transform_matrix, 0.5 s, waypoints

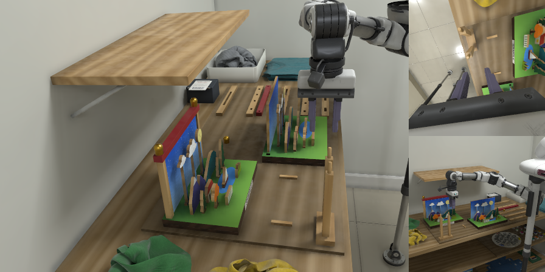R 473 584 248, 0 1 -100, 100 3 0, 36. Base. Camera 466 1376 635, 30 -84 -45, -95 -29 -9
matrix: -0.032 0.999 -0.004 0.473 0.999 0.032 0.011 0.584 0.011 -0.004 -1.000 0.248; gripper: 0.036
base: 0.000 0.000 0.000

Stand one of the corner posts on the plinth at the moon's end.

matrix: -0.032 0.999 0.003 0.458 0.999 0.032 0.008 0.619 0.008 0.004 -1.000 0.234
